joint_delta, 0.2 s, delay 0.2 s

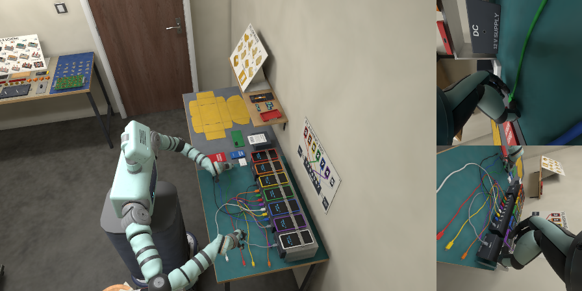R joints 53 80 -48 110 99 -44 -38, 530 -267 225, 56 -11 -82, 20 98 0, 11, tips 15 23 91, 14 56 92, 6 37 63. L joints 24 40 -38 99 29 -115 81, 457 354 1, -15 60 -79, -96 -26 -2, 11, tips 13 -23 90, 14 -56 92, 5 -36 62. Torso joints 281. Base. Camera 446 -914 1635, -2 67 -75, 100 -1 -3

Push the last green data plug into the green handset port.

R501499500499501499500499t500500500i500499500m500500500 L499502492500489505509493t501496500i500506500m500500500 B500500500
